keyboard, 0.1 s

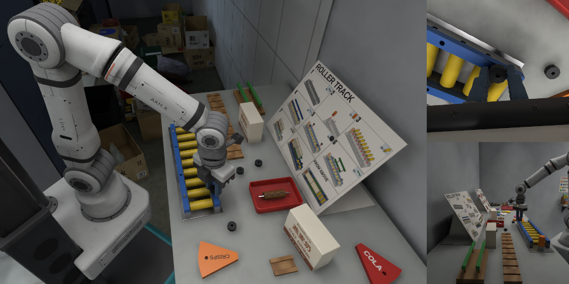R -4 619 454, 0 100 1, 72 0 -69, 25. Base. Camera 683, -1 69 72, 100 1 0

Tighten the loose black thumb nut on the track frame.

> z13
